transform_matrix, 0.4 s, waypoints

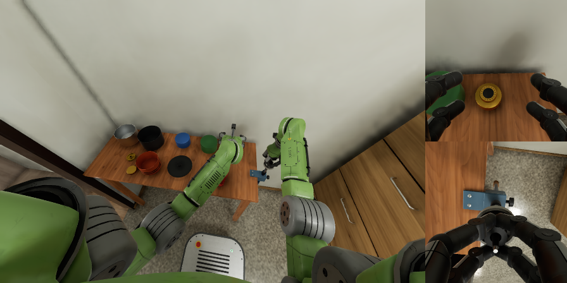R 517 -230 951, -1 0 -100, 13 -99 0, 0, tips 19 -6 146, 18 6 147, -18 2 145, -18 -5 146. L 599 -20 1010, 79 -4 -61, -5 -100 0, 74, tips 18 45 147, 18 -45 146, -18 -45 146, -18 45 146. Base. Head 9 52. Camera 108 10 1591, 61 9 -78, 15 -99 0
right matrix: 0.991 0.135 -0.006 0.517 0.135 -0.991 0.000 -0.230 -0.006 -0.001 -1.000 0.951; gripper: 0.000; thumb: 0.019 -0.006 0.146; index: 0.018 0.006 0.147; middle: -0.018 0.002 0.145; ring: -0.018 -0.005 0.146
left matrix: 0.613 -0.054 0.788 0.599 -0.034 -0.999 -0.042 -0.020 0.789 -0.001 -0.614 1.010; gripper: 0.074; thumb: 0.018 0.045 0.147; index: 0.018 -0.045 0.146; middle: -0.018 -0.045 0.146; ring: -0.018 0.045 0.146
base: 0.000 0.000 0.000
head: 0.150 0.900

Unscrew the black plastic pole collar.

right matrix: 0.993 0.121 -0.008 0.517 0.121 -0.993 0.001 -0.229 -0.007 -0.002 -1.000 0.951; gripper: 0.002; thumb: 0.018 -0.012 0.146; index: 0.018 0.011 0.146; middle: -0.018 0.011 0.146; ring: -0.018 -0.011 0.146
left matrix: 0.614 -0.054 0.788 0.599 -0.033 -0.999 -0.042 -0.019 0.789 0.000 -0.614 1.010; thumb: 0.018 0.046 0.147
head: 0.148 0.900
